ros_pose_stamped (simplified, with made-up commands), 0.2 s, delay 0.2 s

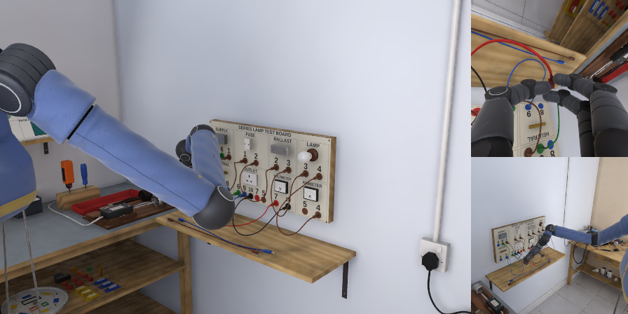R 852 -299 978, 53 22 -82, 2 96 27, 0, tips 0 -10 159, 15 15 164, -15 -1 157. Base. Camera -832 -1059 1577, 92 31 -24, 32 -95 -1
pose: {position: {x: 0.8524, y: -0.2995, z: 0.9776}, orientation: {x: 0.046, y: 0.952, z: 0.127, w: 0.274}}
gripper: {position: 0.0000}
thumb: {thumb_x: 0.0000, thumb_y: -0.0096, thumb_z: 0.1586}
index: {index_x: 0.0152, index_y: 0.0149, index_z: 0.1637}
middle: {middle_x: -0.0152, middle_y: -0.0011, middle_z: 0.1575}
base: {forward: 0.0000, left: 0.0000, turn_left: 0.000}

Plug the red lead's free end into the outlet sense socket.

pose: {position: {x: 0.8149, y: -0.3826, z: 0.9811}, orientation: {x: 0.183, y: 0.933, z: 0.102, w: 0.292}}
thumb: {thumb_x: 0.0000, thumb_y: 0.0080, thumb_z: 0.1466}
index: {index_x: 0.0152, index_y: -0.0071, index_z: 0.1497}
middle: {middle_x: -0.0152, middle_y: -0.0100, middle_z: 0.1516}
base: {forward: -0.0001, left: 0.0001, turn_left: 0.000}
